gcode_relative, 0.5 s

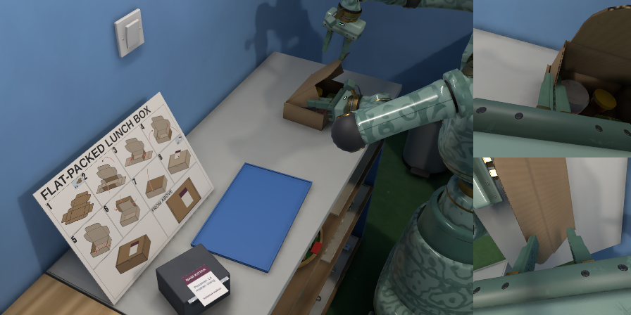R 515 -29 201, 21 0 -98, 98 -2 21, 46. L 521 93 86, 98 1 -22, 2 -100 3, 1. Base. Camera 60 1347 971, 38 -66 -64, -87 -50 0

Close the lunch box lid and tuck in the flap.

T1 G91 G1 X-10.4 Y-0.1 Z-26.8
T2 G91 G1 X0.0 Y0.0 Z0.0 A0.0 B0.0 C0.0 S0.0
